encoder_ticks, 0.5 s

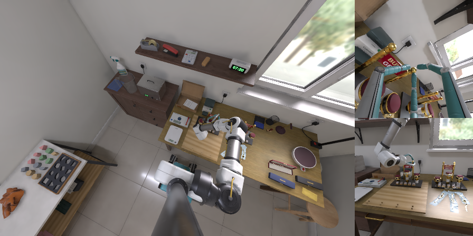R joints 85 4 -144 91 -164 95 27, 662 -149 205, 92 -33 -19, -20 -85 49, 22, tips 0 -18 200, 15 8 199, -15 9 200. Torso joints 506. Base. Camera 34 18 1259, 39 17 -91, 38 -92 0
3017,2093,412,3087,185,3132,2360,22,0,-18,200,15,8,199,-15,9,200,506,0,0,2048

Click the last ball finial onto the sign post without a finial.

3022,2089,414,3128,192,3172,2370,27,0,-20,199,17,9,199,-18,10,200,506,0,0,2048
